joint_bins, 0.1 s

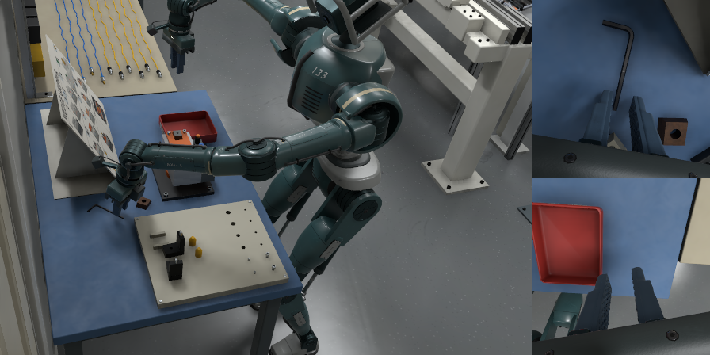R joints 107 74 -99 115 -83 94 -156, 392 -341 164, 1 0 -100, 29 -96 0, 24. L joints 84 11 -101 44 97 -64 -14, 645 89 13, 16 -17 -97, -73 -69 0, 20. Torso joints 412. Base. Camera 821 1250 1155, -34 -68 -65, -93 34 13

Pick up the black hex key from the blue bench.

128 128 128 128 128 128 128 55 127 132 129 133 127 134 130 46 128 128 128 128
